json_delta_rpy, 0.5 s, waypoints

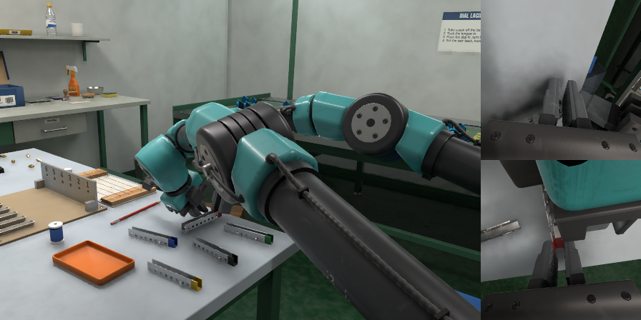R 825 -64 29, -8 35 -93, 97 23 0, 13. L 851 -13 24, 13 -59 -80, 18 -78 60, 9. Camera 54 479 420, 76 -59 -27, -61 -79 3

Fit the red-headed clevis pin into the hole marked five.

{"right": {"rotation": {"roll": 0.1, "pitch": 0.1, "yaw": 0.0}, "grip": 0.00}, "left": {"position": {"x": 16.4, "y": 5.9, "z": 0.0}, "rotation": {"roll": -0.1, "pitch": 0.0, "yaw": 0.0}, "grip": 0.07}}
